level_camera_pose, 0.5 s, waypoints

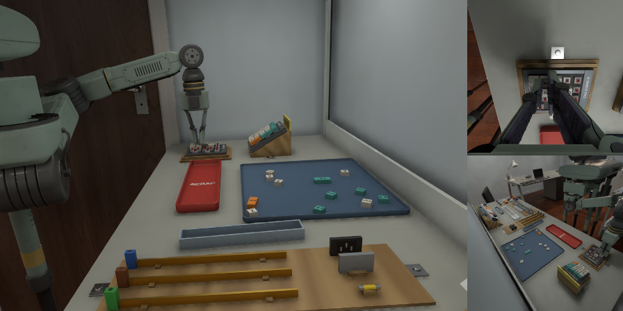R -123 238 1002, 1 100 0, 100 -1 1, 7. Base. Camera 288, -2 29 96, 100 6 0
R469559500501600500600499501007 B500500500

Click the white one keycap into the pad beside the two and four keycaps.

R469561500500600501600500500009
